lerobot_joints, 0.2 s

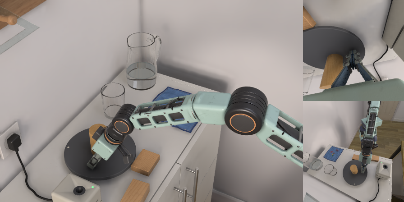R joints 26 55 -6 64 4 33 5, 696 -389 54, 39 -28 -88, 58 81 0, 0. Torso joints 367. Camera 675 623 1131, -13 -76 -63, -99 17 0
{"j1.pos": 25.9, "j2.pos": 55.1, "j3.pos": -6.5, "j4.pos": 63.7, "j5.pos": 3.6, "j6.pos": 32.8, "j7.pos": 4.8, "grip.pos": 0, "t1.pos": 366.7}

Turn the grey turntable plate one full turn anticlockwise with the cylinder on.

{"j1.pos": 27.3, "j2.pos": 50.4, "j3.pos": -5.7, "j4.pos": 73.8, "j5.pos": 3.7, "j6.pos": 28.0, "j7.pos": 2.9, "grip.pos": 0, "t1.pos": 366.3}
